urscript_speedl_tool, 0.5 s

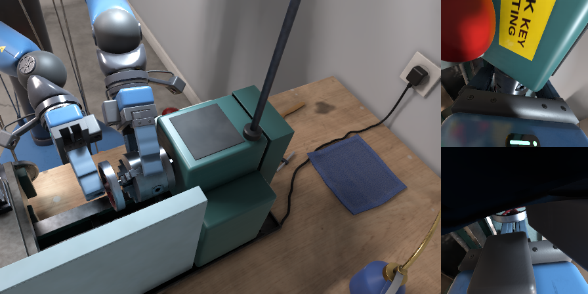R -124 484 286, 52 23 -82, 11 -97 -20, 9. L -51 483 329, 29 56 -77, 29 -82 -49, 81. Camera 682, 11 78 62, 99 -14 0

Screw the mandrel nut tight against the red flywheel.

speedl(in_tool([-0.001, 0.003, 0.004, 0.91, 0.08, 0.05]), a=5) # right
rq_move(255) # right
speedl(in_tool([0.000, 0.000, 0.000, 0.00, 0.00, 0.00]), a=5) # left
rq_move(60) # left
